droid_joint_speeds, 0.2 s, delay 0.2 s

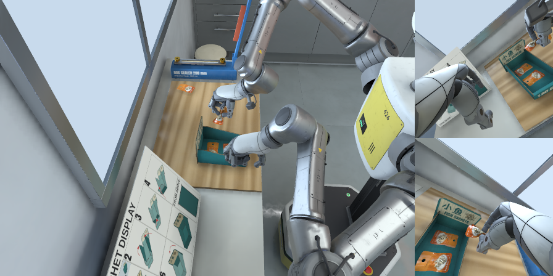R joints 120 47 -112 109 -110 68 -70, 609 -102 150, 12 -4 -99, 95 -30 13, 0, tips 18 39 123, 19 60 124, 7 46 79, -11 44 70. L joints 68 59 -48 143 61 -102 86, 527 142 196, 0 0 -100, -100 7 0, 40, tips 13 -12 129, 16 -89 130, 7 -47 80, -11 -43 72. Torso joints 585. Base. Camera 573 674 932, 7 -64 -76, -100 -8 -3

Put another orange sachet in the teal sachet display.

[-0.32, -0.38, -0.10, -0.15, -0.48, -0.12, 0.28, 1.00, 0.000, 0.000, 0.000, 0.000, 0.000, 0.000, 0.000, 0.000, 0.000, 0.000, 0.000, 0.000, 0.00, 0.00, 0.00, 0.01, 0.00, -0.01, 0.01, 0.62, 0.000, 0.000, 0.000, 0.000, 0.000, 0.000, 0.000, 0.000, 0.000, 0.000, 0.000, 0.000, 0.000, 0.000, 0.000, 0.00]
